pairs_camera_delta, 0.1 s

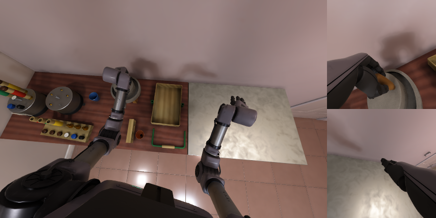R 397 10 665, 0 31 95, 70 -68 22, 29, tips 55 104 74, 30 143 97, 5 154 102, -20 143 101, -44 120 89. L -256 -208 762, -2 30 95, 9 95 -30, 22, tips 15 -26 124, 22 -62 125, 5 -64 125, -12 -57 122, -30 -58 110. Base. Camera 1722, 0 -31 -95

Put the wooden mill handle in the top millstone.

R: position x=+0 y=+0 z=+0 grip=-1 thumb thumb_x=+0 thumb_y=+0 thumb_z=+0 index index_x=+0 index_y=+0 index_z=+0 middle middle_x=+0 middle_y=+0 middle_z=+0 ring ring_x=+0 ring_y=+2 ring_z=-3 little little_x=-1 little_y=+2 little_z=-3 | L: position x=+0 y=+5 z=+6 rotation rx=-0.1 ry=+0.0 rz=+0.0 grip=-15 thumb thumb_x=+3 thumb_y=-21 thumb_z=-7 index index_x=-1 index_y=+13 index_z=-4 middle middle_x=+0 middle_y=+8 middle_z=-3 ring ring_x=+0 ring_y=+0 ring_z=+0 little little_x=+0 little_y=+0 little_z=+0
